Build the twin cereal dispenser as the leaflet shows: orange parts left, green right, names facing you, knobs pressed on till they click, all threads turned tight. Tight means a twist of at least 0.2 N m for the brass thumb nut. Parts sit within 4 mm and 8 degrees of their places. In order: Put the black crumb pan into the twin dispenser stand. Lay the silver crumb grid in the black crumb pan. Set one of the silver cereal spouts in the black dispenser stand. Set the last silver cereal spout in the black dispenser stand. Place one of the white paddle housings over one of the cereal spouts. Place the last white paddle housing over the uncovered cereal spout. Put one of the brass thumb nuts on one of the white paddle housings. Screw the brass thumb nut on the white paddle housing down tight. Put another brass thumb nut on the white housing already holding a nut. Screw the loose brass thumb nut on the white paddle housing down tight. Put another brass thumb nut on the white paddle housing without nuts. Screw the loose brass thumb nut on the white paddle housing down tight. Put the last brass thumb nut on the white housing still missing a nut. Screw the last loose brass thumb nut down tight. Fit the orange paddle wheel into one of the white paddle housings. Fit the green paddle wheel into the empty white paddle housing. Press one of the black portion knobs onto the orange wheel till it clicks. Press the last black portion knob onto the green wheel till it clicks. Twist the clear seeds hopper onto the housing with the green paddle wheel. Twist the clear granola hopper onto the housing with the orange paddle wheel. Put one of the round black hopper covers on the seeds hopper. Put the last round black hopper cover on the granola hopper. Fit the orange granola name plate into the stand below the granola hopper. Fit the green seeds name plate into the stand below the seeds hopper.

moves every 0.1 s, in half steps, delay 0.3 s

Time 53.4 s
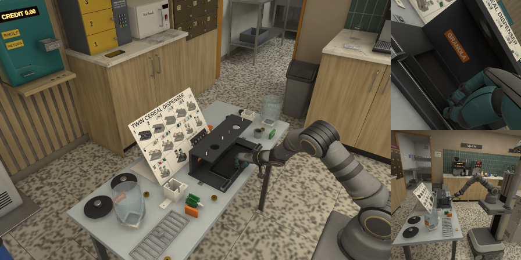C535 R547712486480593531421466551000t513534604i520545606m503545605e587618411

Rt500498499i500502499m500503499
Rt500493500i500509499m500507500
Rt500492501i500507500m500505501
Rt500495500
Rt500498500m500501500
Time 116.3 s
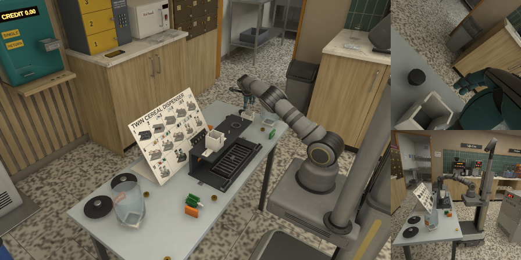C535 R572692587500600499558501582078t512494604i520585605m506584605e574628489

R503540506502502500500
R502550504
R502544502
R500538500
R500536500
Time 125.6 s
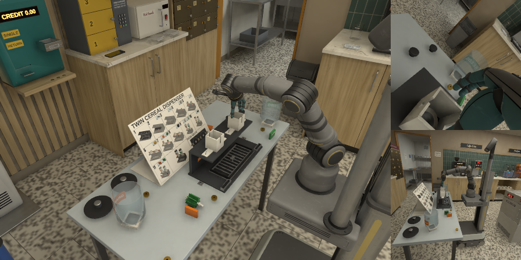C535 R546661526499600500558501581072t512497604i520581605m505581605e581599442

hold
hold
R500456502t500506500i500494500m500494500
R500410502t500511500i500488500m500489500
R500376502t500512500i500487500m500488500
R500372502t500511500i500494500m500490500
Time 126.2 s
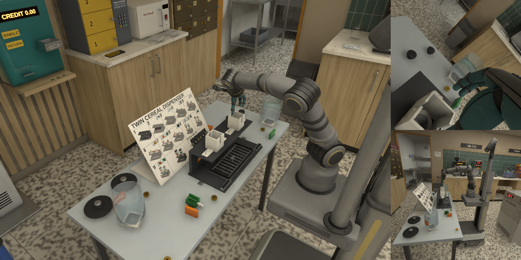C535 R546659526499600500558501581072t512497604i520581605m505581605e581598442

R500372502t500504500i500495500m500495500
R500378500t500504500m500497500
R500416500t500501500i500498500
Rt501509499i500496500m500495499
R500492502t500501500i500499500m500499500
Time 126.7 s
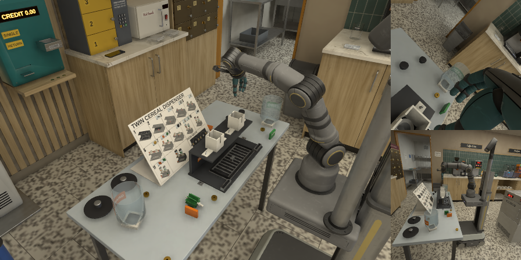C535 R546632526499600500558501581044t513511605i520568605m505567605e585597445

hold
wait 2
R500502504500502500500
R501506508502508498500
R501512516502514498500e483510513
R502522526504522496500e478514524
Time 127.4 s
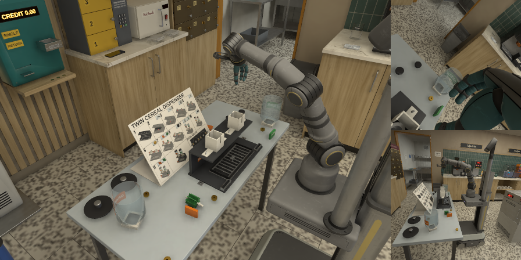C535 R546624526499600500559501581040t513513605i520565605m505565605e584597447

R505532538506528496500e475518534
R512544547505536494500e472524545
R519554557505540494500e473528559
R528566566505546494500e476534570
R538578573506552496500e483538582
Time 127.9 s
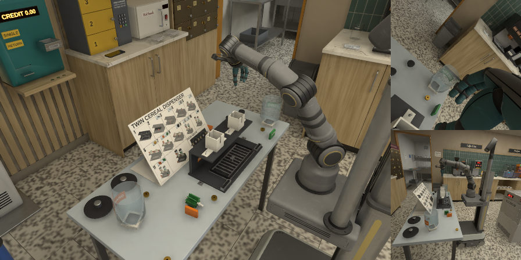C535 R547629531502600502570497571040t513513605i520565605m505565605e579601452

R553586576504556498500e494544591
R567590577502560500500e506546598
R581590575502560502500e521546601
R590588571500562504500e532546598
R596584562501560506500e544544593
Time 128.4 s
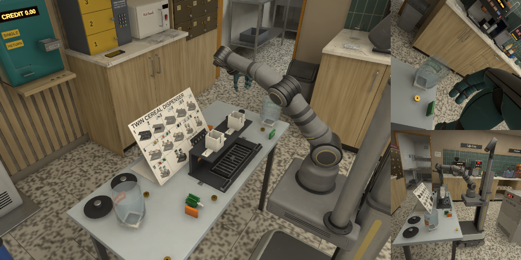C535 R555645546508600504592491539040t513513605i520565605m505565605e575610471

R597576552501558508500e551542582
R594564544501554508500e556540569
R589552534501550508500e555534557
R576542526501542508500e550528546
R560530517501532506500e541520533
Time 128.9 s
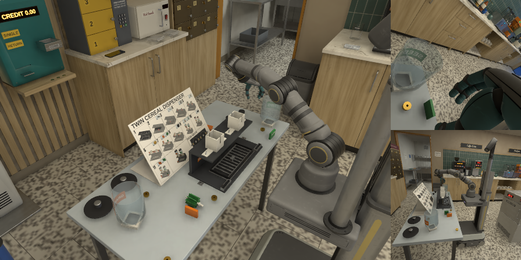C535 R576665560505600501600495492040t513513605i520565605m505565605e585620492

R541520511500522504500
R522510504
R508504501
hold
hold
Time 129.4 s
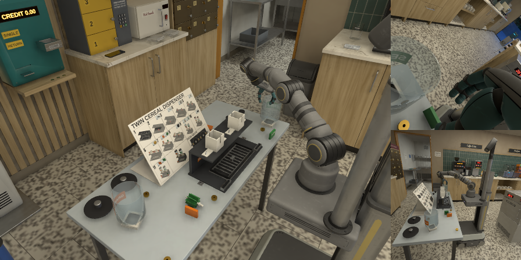C535 R590673565500600500594500465040t513513605i520565605m505565605e593625499

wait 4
R500500498
hold
hold
hold
R500538500
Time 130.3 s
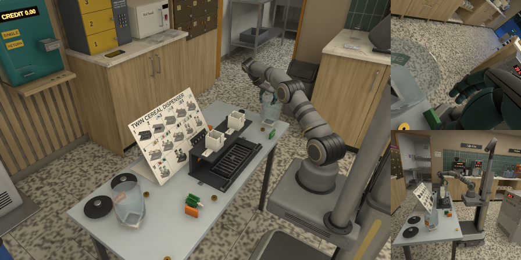C535 R591673565500600500594500465040t513513605i520565605m505565605e593624499

R500576500
R500606500
R500608500500502500500
R500608500
R500602500
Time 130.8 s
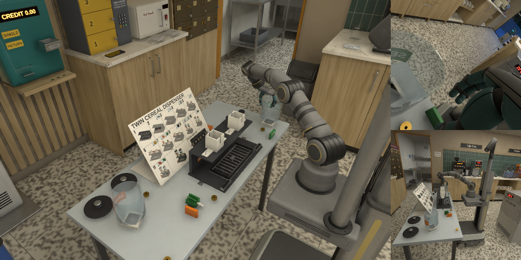C535 R591682565500600500594500465040t513513605i520565605m505565605e593626500

R498570500
hold
hold
hold
hold
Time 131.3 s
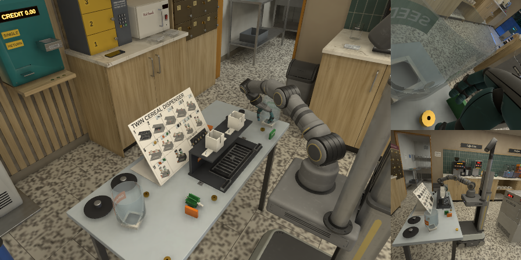C535 R591703565501600500593499464040t513513605i520565605m505565605e591633502

hold
R502520500
R502542500
R502552500
R500546500
R500538500
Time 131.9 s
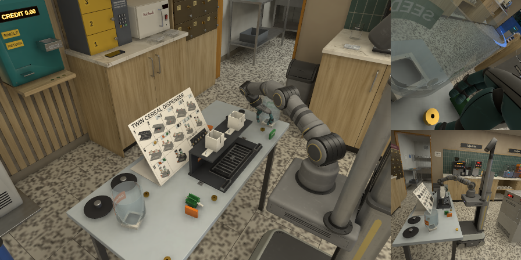C535 R591706565500600500593500464040t513513605i520565605m505565605e591634503

R500534502
R500524500
hold
hold
Rt500503500i500497500m500497500
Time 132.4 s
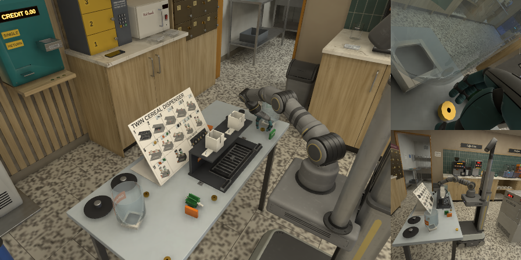C535 R591715565500600500593500464040t513513605i520565605m505565605e591640504

Rt500508500i500492500m500492500
Rt500512500i500488500m500488500
Rt500512500i500488500m500488500
Rt500504500i500496500m500497500
Rt500505498i499498499m500499499
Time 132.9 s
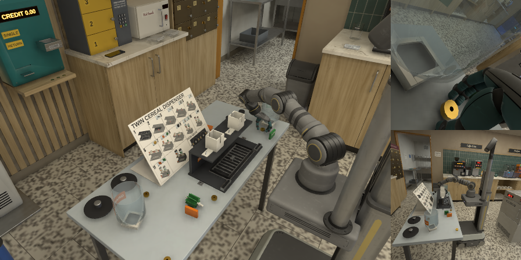C535 R591716565500600500593500464026t513520605i520558605m505558605e591640504

Rt501510497i499496498m500497498
Rt502513496i499494498m500495498
R500496500m500495498
R500486500t501512497i499492498m500494498e510490499
R500472500
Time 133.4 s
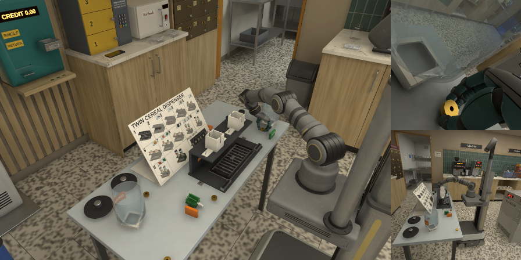C535 R591716565500600500593500464018t513524604i520555605m505554605e591640504

R502452500
R500440500i499493498
R500454500
R500476500
hold
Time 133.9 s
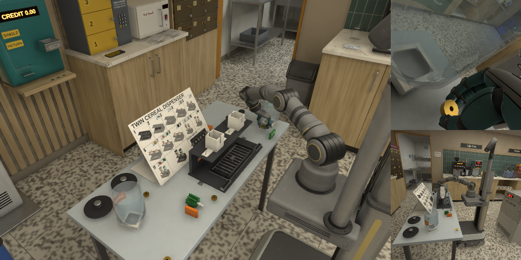C535 R591708565500600500593500464017t512524604i520554605m505553605e592635503

hold
hold
R500454500
R500408500
R500372500
R500370500498498502500t502513496
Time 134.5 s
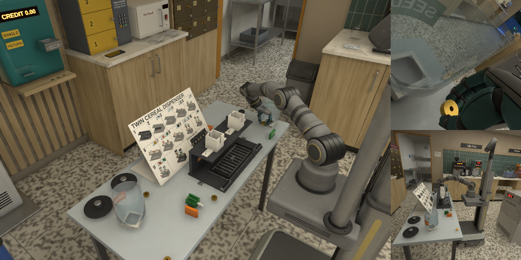C535 R591705565500600500593500464017t512524604i520554605m505553605e592633503

R496380496494492504500
R491396493491484511500
R483424487484468519500
R477452484476454528500
R470476480471444533500
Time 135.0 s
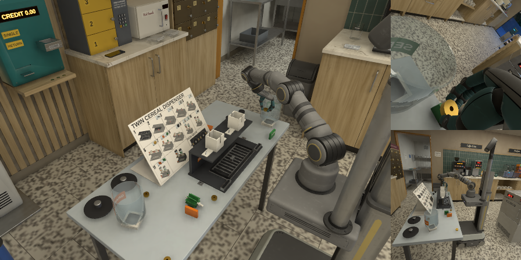C535 R590679565498600499594501467017t512524604i520554605m505553605e594623498

R466488479469442535500
R468492477471440537500
R468492477473440536500
R470490476475438536500
R468490477477436536500e526484496
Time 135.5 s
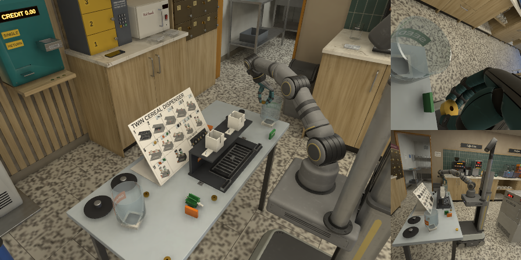C535 R584670560481595475598520501017t513524604i520554605m505553605e597617496

R470488476479436538500
R472486474483436538500
R474484474485436537500
R474484474487434537500
R474484476491434537500
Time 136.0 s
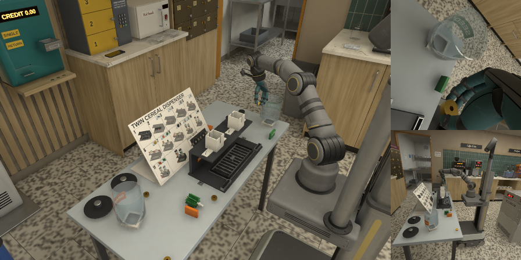C535 R577667554475581447577550540017t513524604i520554605m505553605e602613494

R476482476493434537500
R476480476497434536500
R478480478499432536500
R480480480501432536500
R480480480503434536500
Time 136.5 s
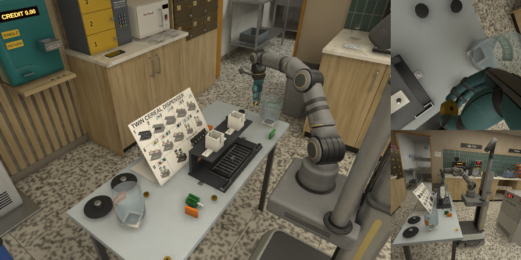C535 R571663547486570430531570564017t513524604i520554605m505553605e607609492

R480480480507434538500
R480480482509434537500
R483480483513434535500e529490489
R483480485517434535500
R483480485519436536500
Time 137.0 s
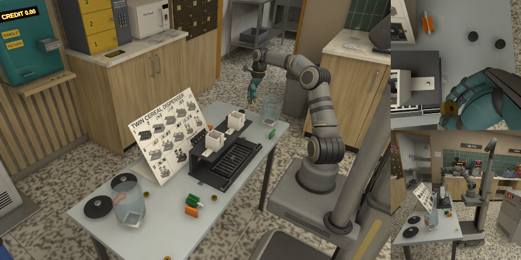C535 R567659542504571430474569568017t513524604i520554605m505553605e612606489

R483480485521436536500
R483480487525438534500t503512497
R483480491529438534500
R481480494531440533500
R481478494535440531500
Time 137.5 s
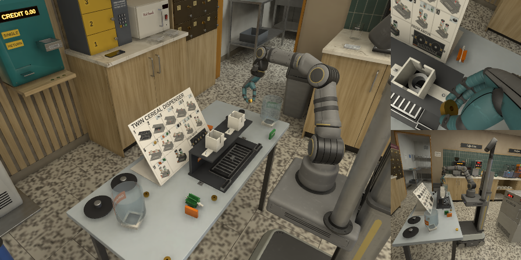C535 R563655539515583447427546550017t513524604i520554605m505553605e617603486

R482480496537442531500
R482486496539444531500
R484504499535450529500
R486528499530456525500e534508501
R492560501519472516500e529516512
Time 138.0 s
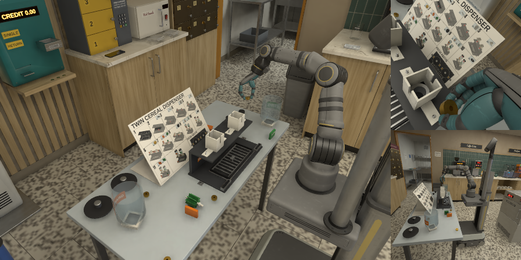C535 R559651539511597478402515516017t514524604i520554605m505553605e623601482

R496582500e522520518
R498586500e514518519
R498578498t500513496
R498568500
R500562500
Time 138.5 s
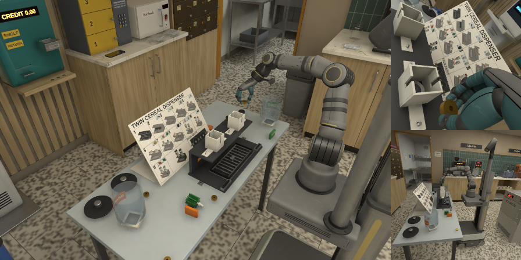C535 R556662539500600497400500493017t514524604i520554605m505553605e628604484

R500540500
R500520500
hold
hold
R500498500
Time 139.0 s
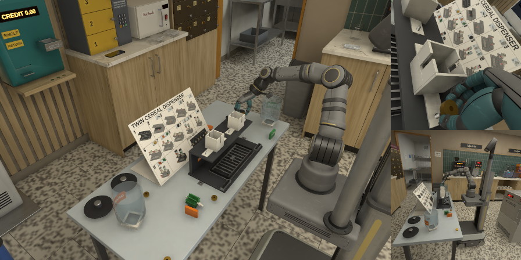C535 R556675539500600497400500493017t513524604i520554605m505553605e629607487

hold
R500500500502500500500
R502504502
R502508502
R500508502
R498508500
R498508500
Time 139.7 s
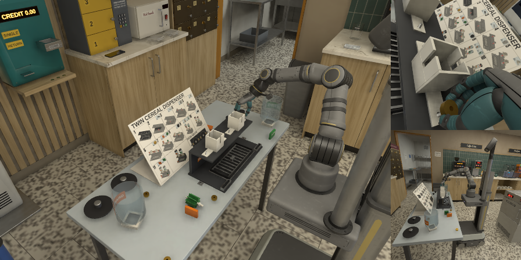C535 R557676539500600498400500493017t513524604i520554605m505553605e629607487

R500512500
R500512500
R500508500
hold
hold
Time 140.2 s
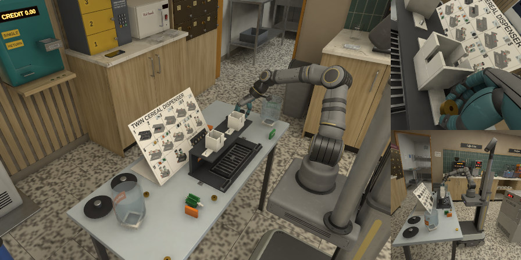C535 R556679539500600497400500493017t513524604i520554605m505553605e630607488

hold
hold
R500500500500538500500
R498500500500578498500
R500500498500606498500
R498500500500604496500t502509498i499495499m500496499
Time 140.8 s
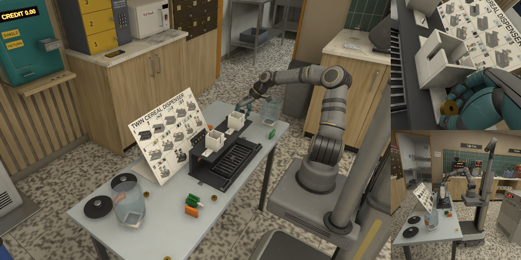C535 R556679539500600498400500494017t513524604i520554605m505553605e630607487

R498500500502572498500t501503500i500498500m500499500
Rt501500500i500501500m500501500
R498500502t501499500i500502500
R496500502t501499500i500503500m500502500
R490500505502500500500t501498500i500503500m500503500
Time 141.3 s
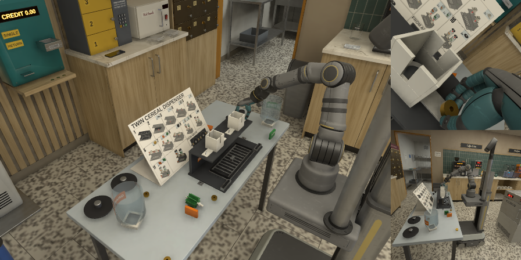C535 R556679539500600498418501558019t511523605i521554605m506554605e620595472

R488500505504500500500t501495500i500506500m500507500
R490500505t501490499i500511500m500511500
Rt502488499i500511500m500512500
Rt502489499
Rt501496500
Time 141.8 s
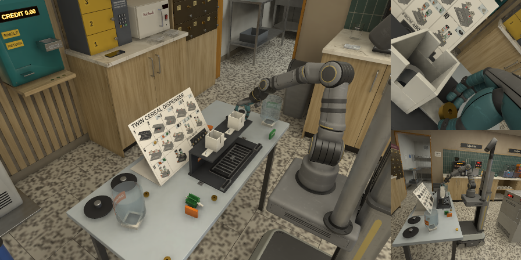C535 R555679540500600500419500559031t511516605i521560605m506559605e619595472

Rt500501500
R496500500
R484500499
R472500500
R466500503
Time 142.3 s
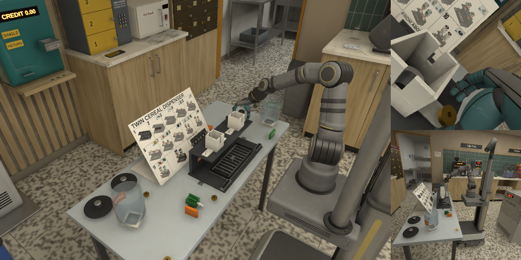C535 R555679540500600500419500559049t513507604i521569605m506569605e618595472

R468500507
R471500513t500503500
R478500520t499506501
R486500529t498508501
R499500534t497508500
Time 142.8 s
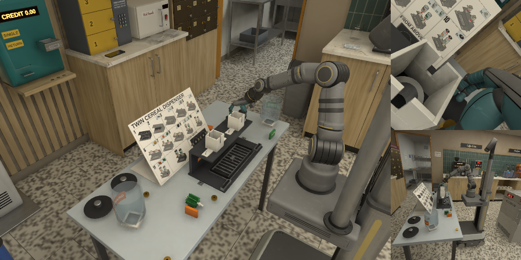C535 R549679541500600500419500559053t514504604i521569605m506569605e615596475

R513500533t494507500
R526500524t492504500
R531500509t492500500
R532502497t494496500
R527502488t496493500
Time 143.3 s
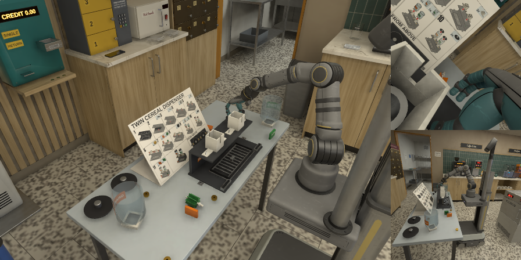C535 R547679546500600500419500559042t516514605i521569605m506569605e615598478

R520502480t499491500
R510500473t501490500
R500500472t504492500
R488500475t505495500
R480500482t506498500
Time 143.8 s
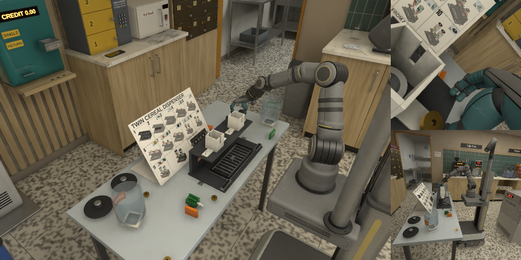C535 R553679545500600500419500559045t507512604i521569605m506569605e618596475

R475500492t505501500
R472500502t504503500
R475500512t503504500
R480500522t501506500
R488500527t499506500
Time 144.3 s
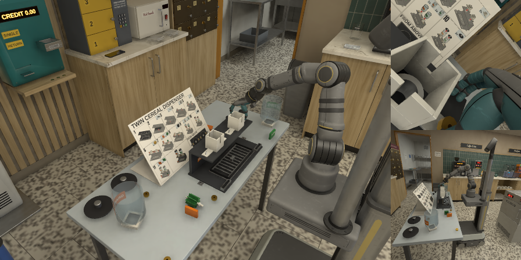C535 R550679540500600500419500559053t513503604i521569605m506569605e616596474

R499498532t497507500
R513498529t495506500
R524500524t493504500
R531502511t492500500
R532502499t492496500
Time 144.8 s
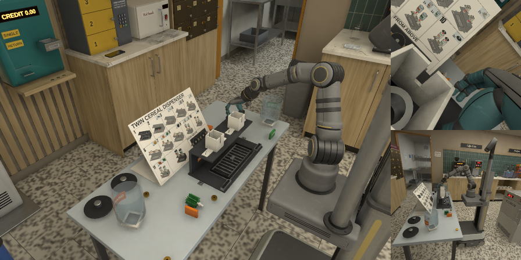C535 R547679545500600500419500559047t519510604i521569605m506569605e614598478

R529502485t493493501
R522502478t496491501
R512502473t500490501
R500500472t503491500
R488500477t505494500
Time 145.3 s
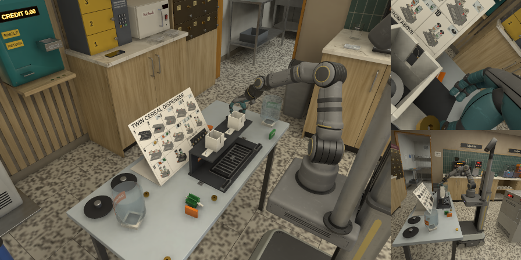C535 R552679546500600500419500559041t508516604i521569605m506569605e617597476

R480500482t506497500
R475500492t505500500
R472500500t504503500
R475500512t503504500
R480500520t501506500
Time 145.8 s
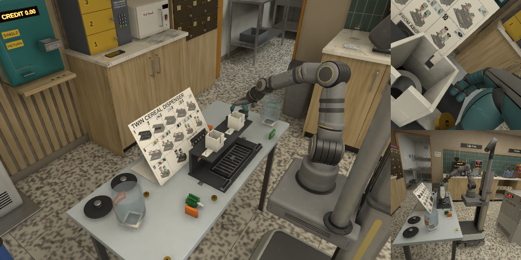C535 R551679541500600500419500559054t511503604i521569605m506569605e616595473

R488500529t499506500
R499498532t497507500
R513500531t495507500
R524500524t492505500
R531502511t491501500
